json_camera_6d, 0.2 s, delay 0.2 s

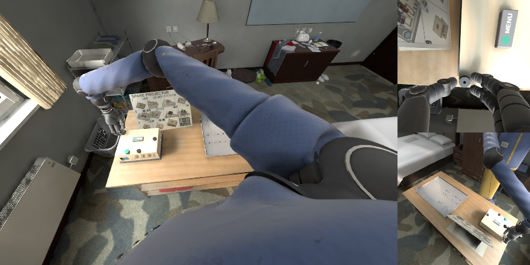R -533 -21 922, 0 60 80, 10 79 -60, 28, tips 0 -26 176, 15 24 178, -15 24 178. Base. Head -26 53. Camera 1651, 0 -60 -80
{"arm": {"position": [-0.533, -0.021, 0.922], "rotation": [0.995, -0.080, 0.060, 0.100, 0.795, -0.598], "gripper": 0.028, "thumb": [0.000, -0.026, 0.176], "index": [0.015, 0.024, 0.178], "middle": [-0.015, 0.024, 0.178]}, "base": [0.000, 0.000, 0.000], "head": [-0.446, 0.920]}

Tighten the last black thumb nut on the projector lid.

{"arm": {"position": [-0.535, -0.020, 0.921], "rotation": [0.520, -0.683, 0.513, 0.854, 0.415, -0.314], "gripper": 0.028, "thumb": [0.000, -0.026, 0.176], "index": [0.015, 0.024, 0.178], "middle": [-0.015, 0.025, 0.178]}, "base": [0.000, 0.000, 0.000], "head": [-0.445, 0.920]}
